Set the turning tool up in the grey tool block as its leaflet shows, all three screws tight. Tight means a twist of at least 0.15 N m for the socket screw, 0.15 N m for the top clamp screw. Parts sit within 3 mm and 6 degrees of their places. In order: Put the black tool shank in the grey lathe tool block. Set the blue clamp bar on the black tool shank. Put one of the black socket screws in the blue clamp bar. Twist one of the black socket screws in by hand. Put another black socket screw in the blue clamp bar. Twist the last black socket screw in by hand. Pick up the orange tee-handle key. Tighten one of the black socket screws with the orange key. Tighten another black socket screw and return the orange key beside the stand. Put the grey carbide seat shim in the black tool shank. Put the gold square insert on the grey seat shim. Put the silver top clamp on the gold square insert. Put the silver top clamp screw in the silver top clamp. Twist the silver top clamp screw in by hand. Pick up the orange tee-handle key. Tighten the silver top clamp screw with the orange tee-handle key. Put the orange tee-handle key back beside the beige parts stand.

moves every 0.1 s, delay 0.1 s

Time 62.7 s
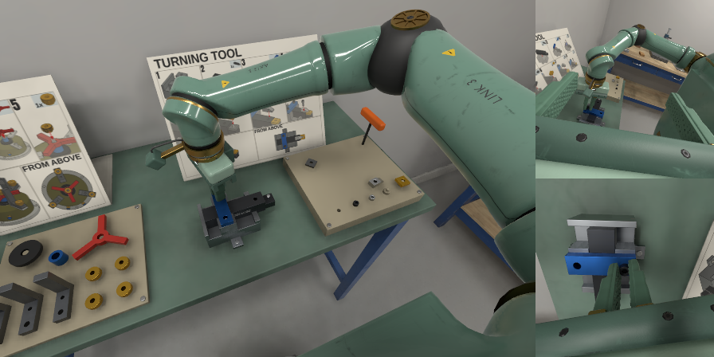C550 R473609329501600500449500586012e544535329 L421534289591507540540488409110e375572209 E479550

R500500500501555500500
R500499500501555500500
R500499500501555500500
R500499500501555500500e504513500
R500499500501555500500
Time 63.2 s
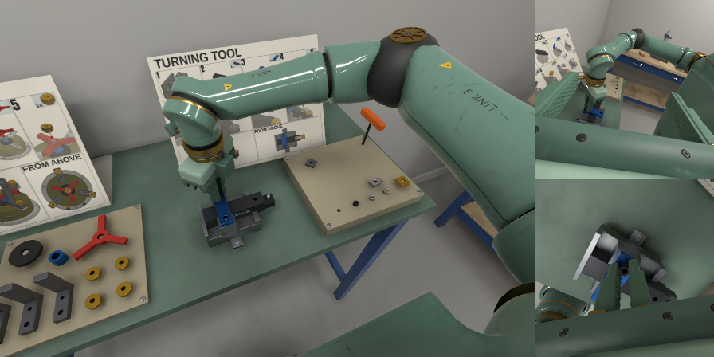C550 R473609329501600500549500587012e545539329 L421534289591507540540488409110e375572209 E479550

R500499500501554500500
R500500500501555500500
R500499500501555500500
R501499500501554500500
R501499500501554500500
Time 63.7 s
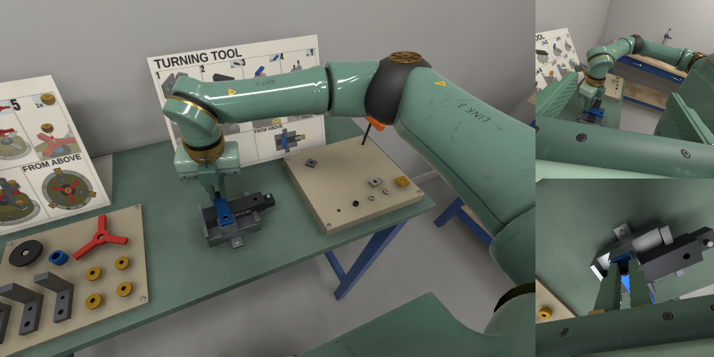C550 R473609329500600500600500502012e546546329 L421534289591507540540488409110e375573209 E479550

R501499500501555500500
R501499500501555500500
R501499500501555500500
R501499500500555500500
R501499500500555500500
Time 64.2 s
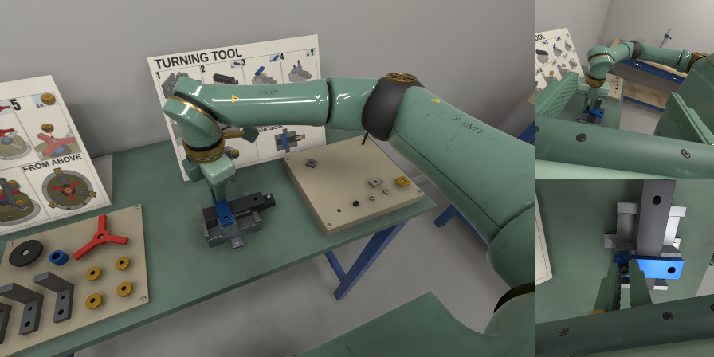C550 R474609329500600500553500415012e547553328 L421534289591507540540488409110e375573209 E479550

R501499500501551500500e498516496
R501499500500532500500
R501499500500511500500
hold
hold
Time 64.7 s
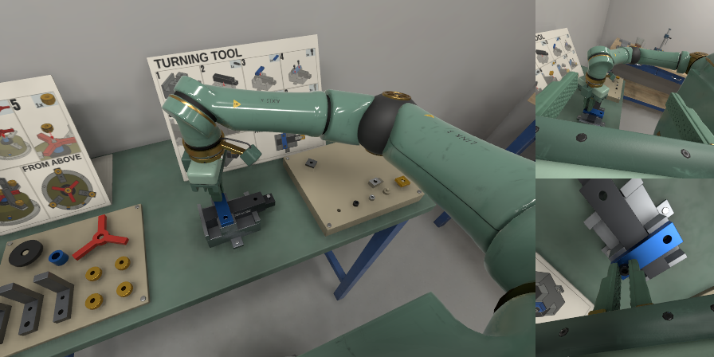C550 R473609329500600500495500400012e546559327 L421534289591507540540488409110e375573209 E479550

R501499500500476500510
R501499500500453500500
R501500499500444499500
R500500499499444499500
R500499499499444500500
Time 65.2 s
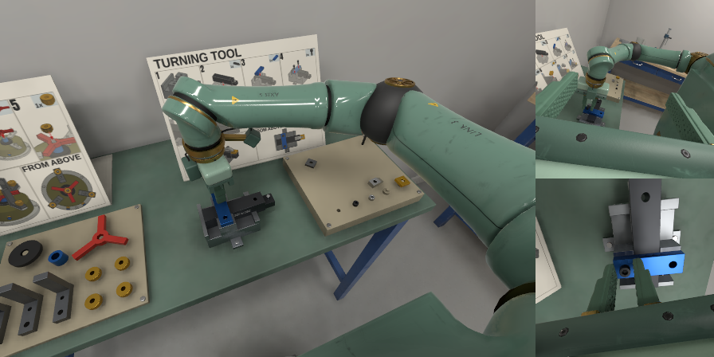C550 R473609329500600500548500412022e546555328 L421534289591507540540488409110e374573209 E479550

R500499500499445501500
R501499500499445500500
R500499500500445500500
R500499499500445501500
R500500499499445501500
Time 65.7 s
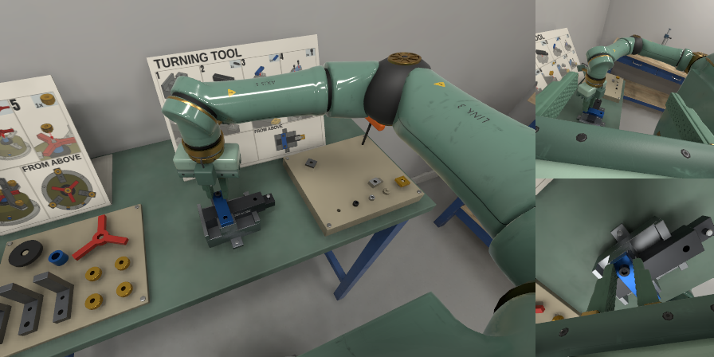C550 R473609329501600500600499509022e546547329 L421534289591507540540488409110e375573209 E479550

R500500500499446500500
R500499500500446500500
R500499500500445500500
R501499499499445500500
R501499500499446500500
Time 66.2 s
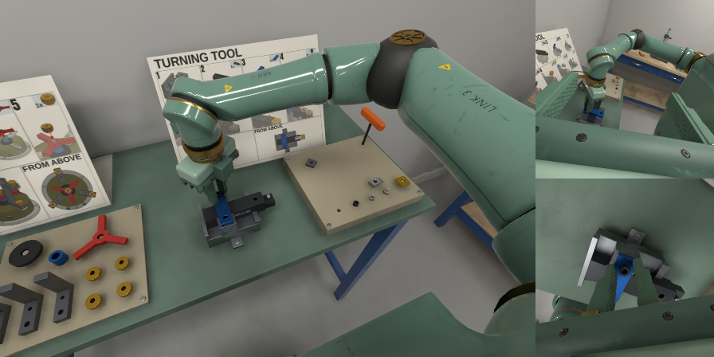C550 R473609329501600500543499590022e545540329 L421534289591507540540488409110e375573209 E479550

R500499500499446501500
R500499500499445501500
R500500499500445500500
R500499499500445500500
R500499500499445500500
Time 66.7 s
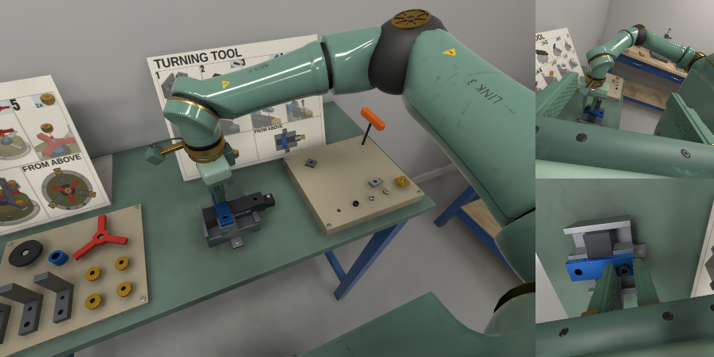C550 R473609329500600501444500583022e544535329 L421534289591507540540488409110e374573209 E479550

R501499500499445500500e500497500
R501500500500445500500
R500500499500445500500
R500499499499445500500
R500499499499446500500
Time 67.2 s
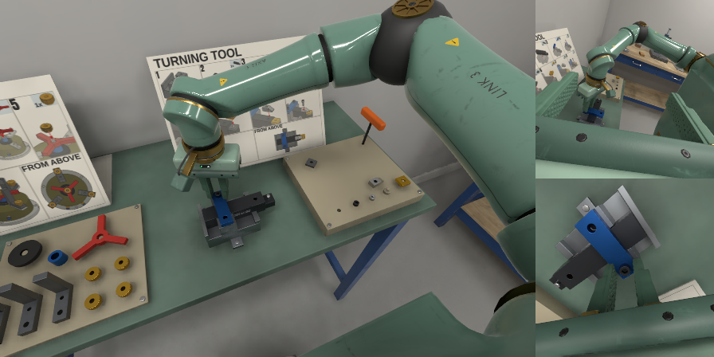C550 R473609329500600501400500493022e543531328 L421534289591507540540488409110e374572209 E479550

R500499500500449500500
R500500500500468500500
hold
R501500500500499500500
hold
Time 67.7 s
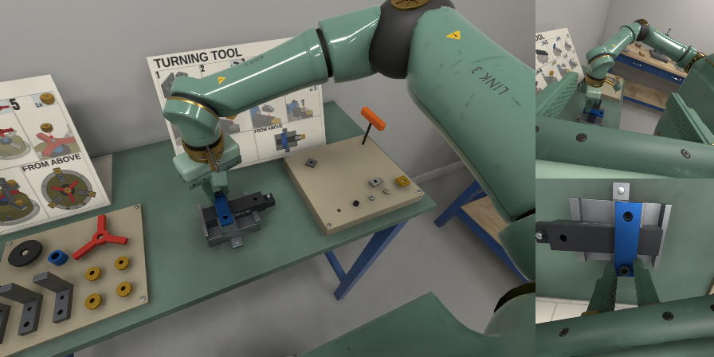C550 R473609329500600500421501439022e542529328 L421534289591507540540488409110e374572209 E479550

R500499500500504500478
R500499499500523500500
R501499499500544500500
R501499499500554500500
R501499499500554500500
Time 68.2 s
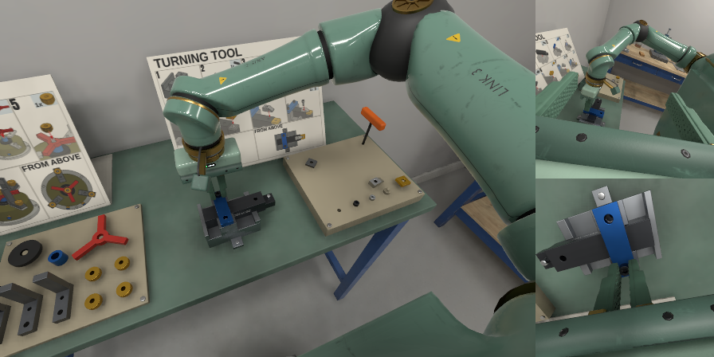C550 R473609329500600500405500469012e542530328 L421534289591507540540488409110e375572209 E479550

R500499499501555500500
R500499500501555499500
R500499500500555500500
R500499500500554500500
R500499500501555500500
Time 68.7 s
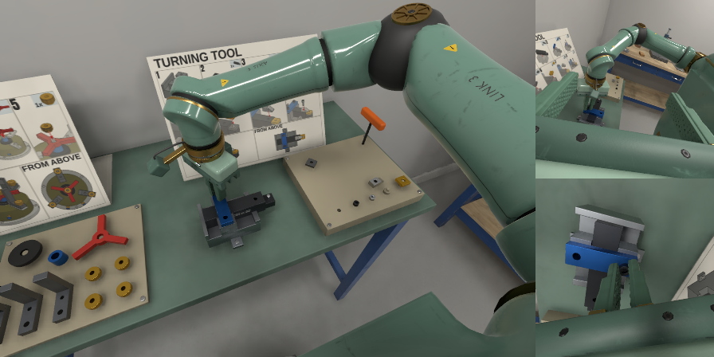C550 R474609329501600500432500573012e543533329 L421534289591507540540488409110e375572209 E479550

R500499500501555500500
R500499500501554500500e503512500
R500499500501555500500
R500499500501555500500
R500499500501555500500
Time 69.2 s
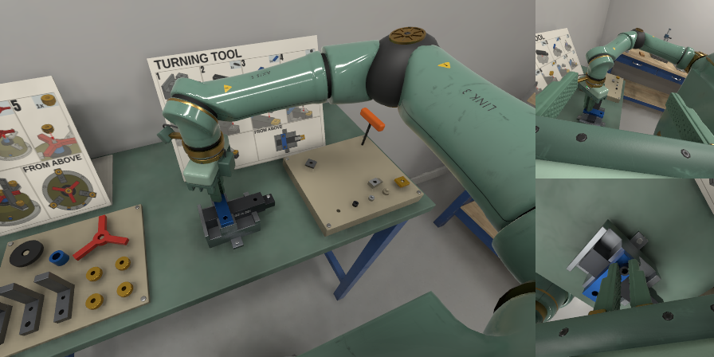C550 R473609330501600500529500596012e544539329 L420534289591507540540488409110e375573209 E479550

R500499500501555500500
R500499500501555500500
R500499500501555500500
R500499500501555500500
R500499500501555500500
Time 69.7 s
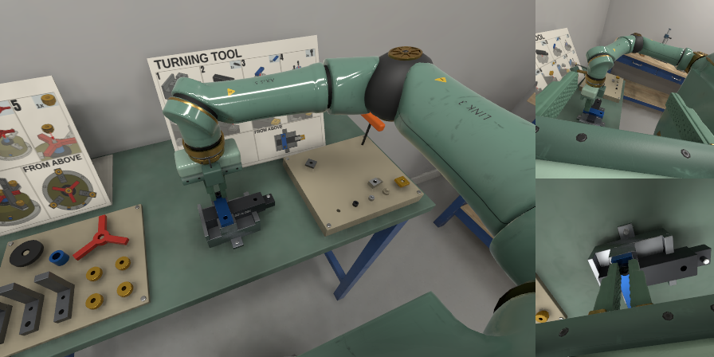C550 R473609329501600500594500534012e546545329 L420534289591507540540488409110e375573209 E479550

R501499500501555500500
R501499500501554500500
R501499500501555500500
R501499500501555500500
R501499500500555500500
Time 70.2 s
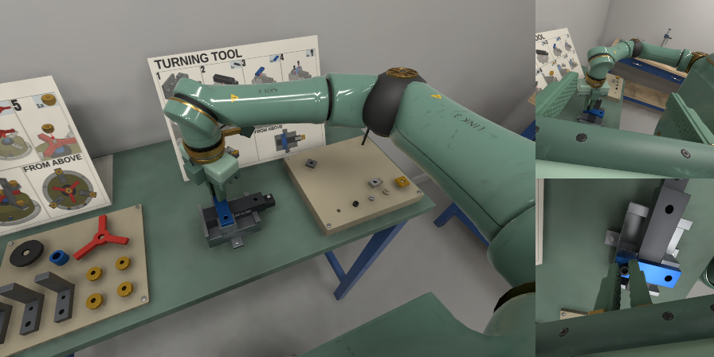C550 R473609329500600500569500428012e547551328 L420534289591507540540488409110e375573209 E479550

R501499500500555500500e499517497
R501499500500551500500
R501499500500532500500
hold
hold
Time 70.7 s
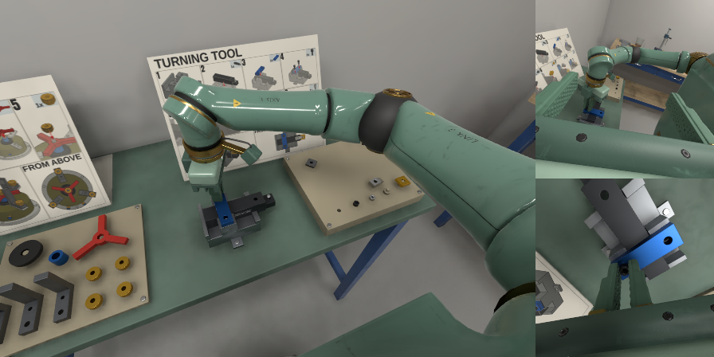C550 R473609329500600500496500400012e546558327 L421534289591507540540488409110e375573209 E479550

R501499500500500499500
hold
hold
R501499500500499500510
hold
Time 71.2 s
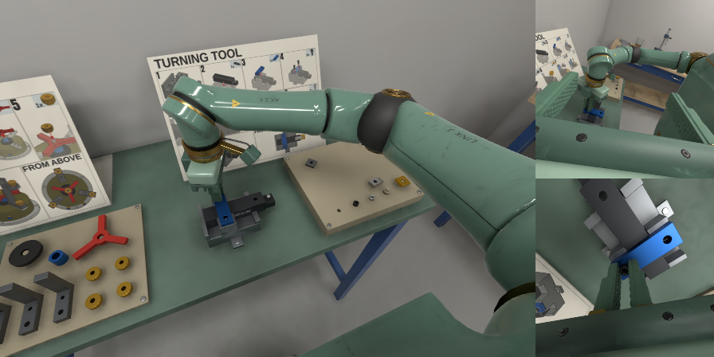C550 R473609329501600500495500400013e546558327 L421534289591507540540488409110e375573209 E479550

hold
hold
R500499499
R500495499
R501491499500499500500
R505488500500493500500
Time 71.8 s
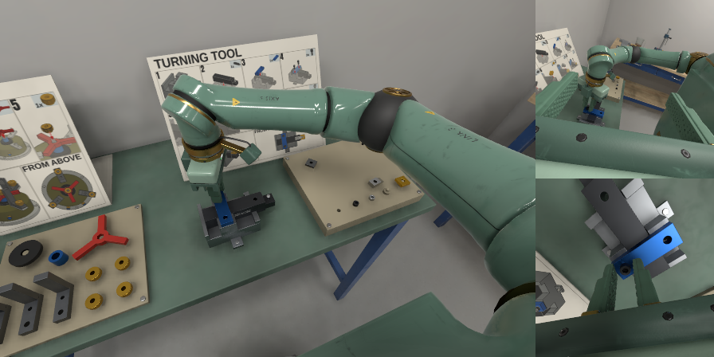C550 R473608329501600500496500400022e546558327 L421534289591507540540488409110e375573209 E479550

R510486500500486500500
R519489500500474500500
R527492501500462500500
R531496501499457500500
R531498501499456500500
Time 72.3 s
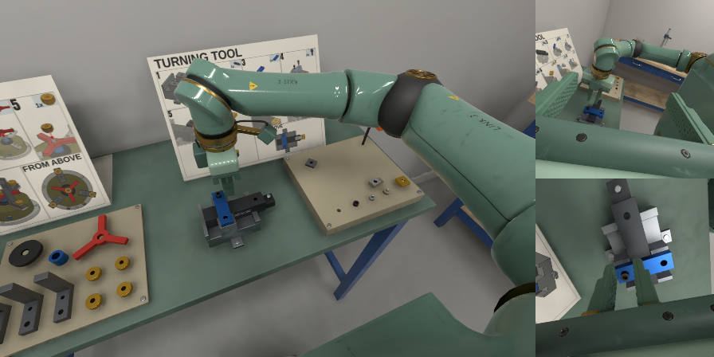C550 R481602330500600501534501406022e554551329 L420534289591507540540488409110e375573209 E479550

R531499500499456500500
R531499500500456500500
R531499501500456500500
R531499501499456500500
R531498501499455500500
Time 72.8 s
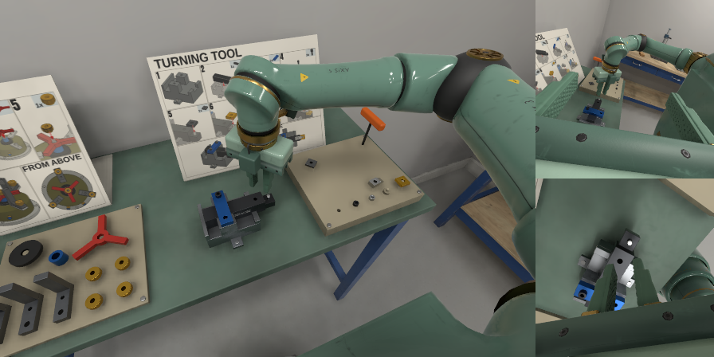C550 R498602330500600501593501462022e571545329 L420534289591507540540488409110e374573209 E479550

R531499501500455500500
R531499501500456500500
R531499500500456500500
R531500500500456499500
R530500501500456499500
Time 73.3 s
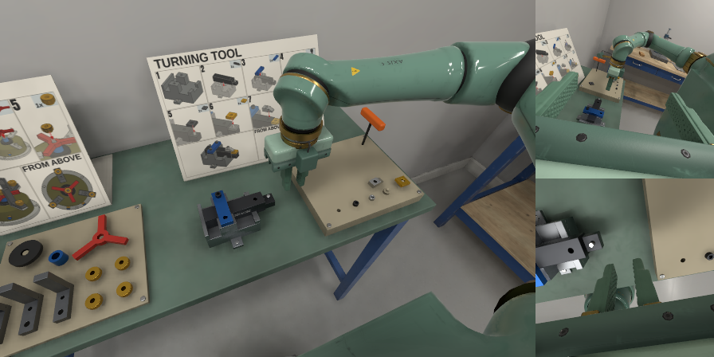C550 R515602331499600500589501545022e588539324 L420534289591507540540488409110e375573209 E479550

R531500501499455500500
R531500501499455500500
R530502501500455500500
R529504501500455500503
R528507500500456500500
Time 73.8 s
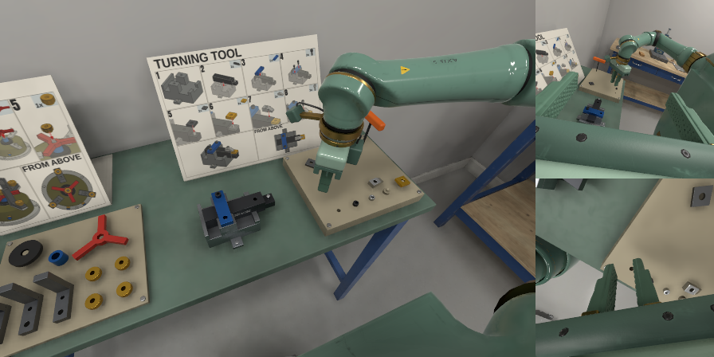C550 R532602332500600500527500596022e602535316 L420534289591507540540488409110e374573209 E479550

R527510501500456500500
R530520501500457500500
R532528501500461500500
R526527500500469500500
R516521500500479499500
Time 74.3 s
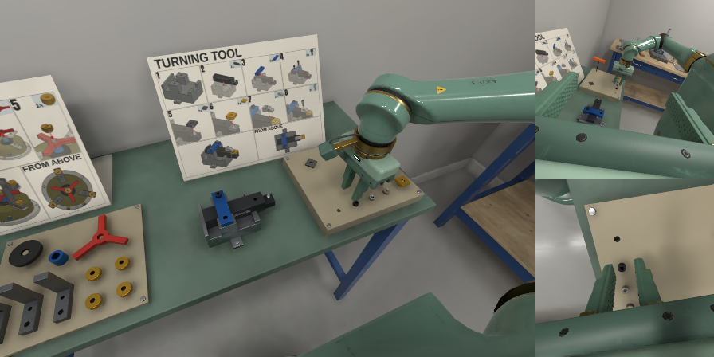C550 R548611333499600500449500586025e613537307 L420534289591507540540488409110e374573209 E479550

R507512500500489499500
R502503500
hold
hold
R500504500
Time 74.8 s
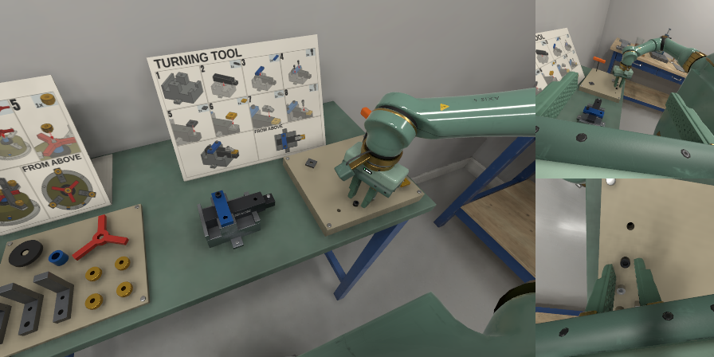C550 R552617333500600500433500574025e615539305 L421534289591507540540488409110e374573209 E479550

R500509500
R500510500
R500508499
R500504499
hold
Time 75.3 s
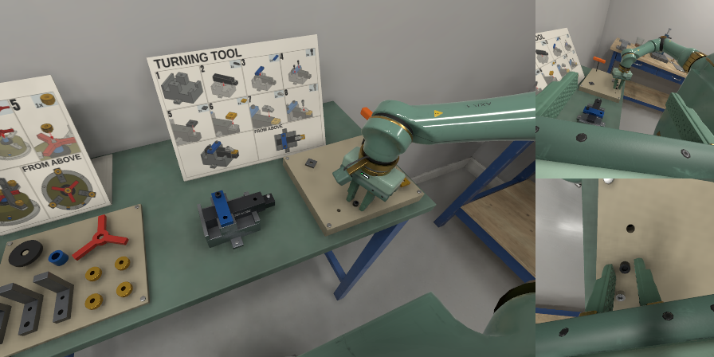C550 R552621333500600500433500574025e614540306 L421534289591507540540488409110e374573209 E479550

R500500500
hold
R500500500500500500475
hold
hold
hold
